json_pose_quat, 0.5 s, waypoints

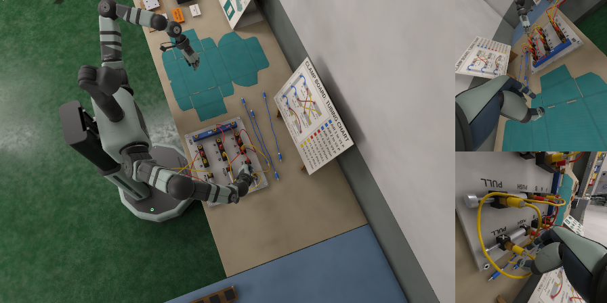R 521 -352 893, 67 -6 -74, -16 96 -22, 14, tips 13 21 104, 12 58 105, 5 36 62, -8 34 55. L 421 226 988, -1 0 -100, -45 89 1, 13, tips 12 -22 104, 13 -57 106, 6 -37 62, -8 -34 55. Base. Camera 324 -747 2408, 8 33 -94, 94 -33 -4
{"right": {"position": [0.521, -0.352, 0.893], "rotation": [0.351, -0.116, 0.926, -0.077], "gripper": 0.014, "thumb": [0.013, 0.021, 0.104], "index": [0.012, 0.058, 0.105], "middle": [0.005, 0.036, 0.062], "ring": [-0.008, 0.034, 0.055]}, "left": {"position": [0.421, 0.226, 0.988], "rotation": [0.004, 0.233, -0.972, -0.002], "gripper": 0.013, "thumb": [0.012, -0.022, 0.104], "index": [0.013, -0.057, 0.106], "middle": [0.006, -0.037, 0.062], "ring": [-0.008, -0.034, 0.055]}, "base": [0.000, 0.000, 0.000]}

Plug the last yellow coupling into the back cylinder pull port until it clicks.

{"right": {"position": [0.519, -0.356, 0.907], "rotation": [0.297, -0.192, 0.894, -0.276], "gripper": 0.013, "thumb": [0.013, 0.022, 0.104], "index": [0.012, 0.057, 0.105], "ring": [-0.008, 0.034, 0.056]}, "left": {"position": [0.421, 0.228, 0.987], "rotation": [0.004, 0.234, -0.972, -0.001], "index": [0.013, -0.058, 0.105], "middle": [0.005, -0.037, 0.062]}}
